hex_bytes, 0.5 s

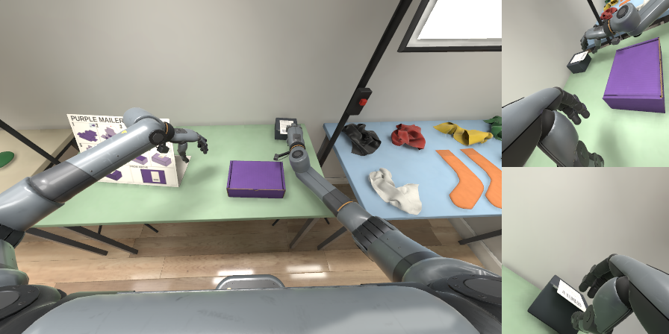R 191 561 636, 6 70 71, 5 -72 70, 32, tips 17 22 124, 26 71 125, 6 71 124, -15 71 121. L -219 488 443, 0 100 -1, -73 -1 -69, 60, tips 17 -9 124, 27 -85 125, 6 -85 124, -16 -86 121. Base. Head -1 52. Camera 661, 0 79 62, 100 0 0

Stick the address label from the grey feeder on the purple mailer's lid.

7ED8B299D7717F8802AA38008008008008008008008008008008008008008008008008008005EE800800800800800800800800800800800800800800800800800
